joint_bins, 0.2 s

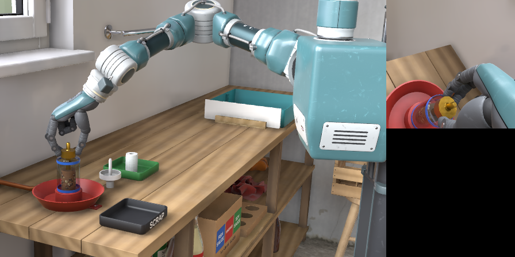R joints 109 43 -118 104 64 -52 66, 603 -123 127, 1 -2 -100, 99 12 0, 25, tips 14 27 124, 23 69 125, 5 66 125, -10 41 57, -22 41 52. Torso joints 622. Base. Camera 305 1106 502, 1 -97 -25, -100 -2 4

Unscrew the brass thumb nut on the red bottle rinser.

130 134 123 118 171 162 39 28 128 128 128 128 128 128 128 128 128 128 129 127 128 129 127 127 128 128 128
